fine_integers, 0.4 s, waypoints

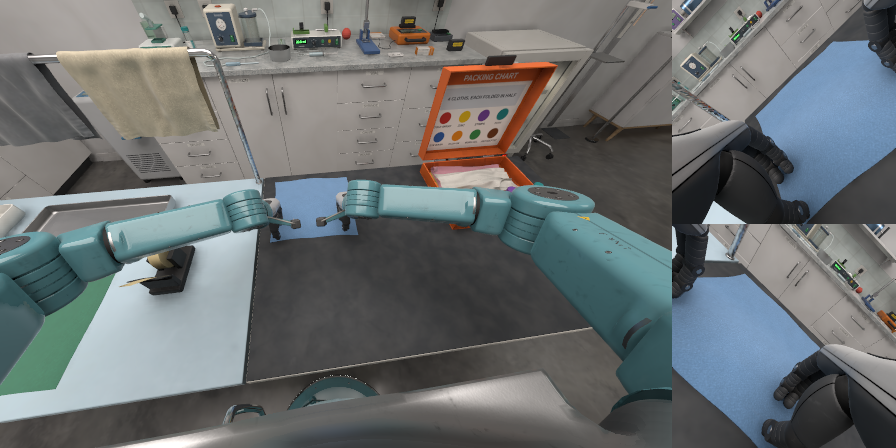R 551 -89 15, 0 0 -100, 100 0 0, 24, tips 15 29 123, 21 68 125, 4 69 125. L 553 100 15, 0 0 -100, -100 1 0, 33, tips 15 -23 125, 22 -72 125, 4 -71 125. Base. Head -8 52. Camera 155 -11 522, 61 -9 -79, -14 -99 0
55054,-8887,1538,-22201,-22172,-7,2442,1540,2907,12345,2084,6783,12508,429,6915,12518,55332,10017,1518,22141,-22277,11,3308,1534,-2328,12459,2164,-7196,12522,390,-7076,12524,0,0,0,-1387,9072

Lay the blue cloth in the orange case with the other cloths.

54952,-8878,1507,-22318,-22287,-205,3826,1540,2036,12466,2085,7193,12500,430,7275,12506,55240,10076,1037,22138,-22248,-47,3409,1536,-2217,12433,2070,-7104,12521,396,-7298,12584,4,-20,0,-1390,9071
